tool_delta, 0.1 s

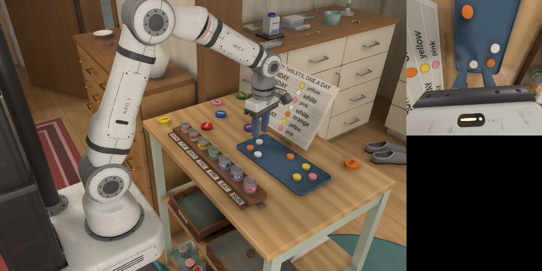R 167 577 912, 0 100 -1, -71 -1 -70, 34. Base. Camera 627, -1 54 84, 100 2 0

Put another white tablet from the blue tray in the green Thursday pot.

R501499507501500502500 B500500500
